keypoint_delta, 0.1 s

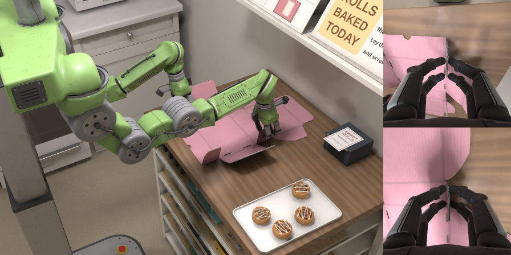R 239 1061 1217, 15 97 19, 44 11 -89, 4, tips 18 -9 146, 18 11 146, -18 11 146, -18 -10 147. L -56 1046 1325, 18 98 -8, -43 15 89, 4, tips 18 9 147, 18 -11 146, -18 -12 146, -18 10 147. Base. Camera 1973, -2 65 76, 100 3 0

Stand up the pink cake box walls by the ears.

R487500518544494489540488497t500505500i500495500m500495500r500505500 L548495492466501514462507522t500495500i500504500m500504500r500495500 B500500500
